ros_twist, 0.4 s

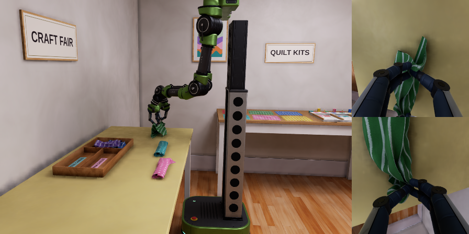R 436 -204 892, 35 0 -94, 94 0 35, 0, tips 0 -5 145, 12 6 147, -12 5 147. L 438 -45 894, -14 0 -99, 99 0 -14, 0, tips 0 7 145, 12 -6 146, -12 -5 146. Base. Camera 159 2000 1326, 7 -98 -18, -100 -7 1

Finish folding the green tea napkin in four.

right_twist: {linear: {x: 0.076, y: 0.000, z: -0.068}, angular: {x: -0.01, y: 0.30, z: 0.01}}
right_gripper: {position: 0.000}
right_thumb: {thumb_x: 0.000, thumb_y: 0.000, thumb_z: 0.000}
right_index: {index_x: 0.000, index_y: 0.000, index_z: 0.000}
right_middle: {middle_x: 0.000, middle_y: 0.000, middle_z: 0.000}
left_twist: {linear: {x: 0.073, y: -0.001, z: -0.069}, angular: {x: 0.00, y: 0.14, z: 0.00}}
left_gripper: {position: 0.000}
left_thumb: {thumb_x: 0.000, thumb_y: 0.000, thumb_z: 0.000}
left_index: {index_x: 0.000, index_y: 0.000, index_z: 0.000}
left_middle: {middle_x: 0.000, middle_y: 0.000, middle_z: 0.000}
cmd_vel: {linear: {x: 0.000, y: 0.000}, angular: {z: 0.000}}
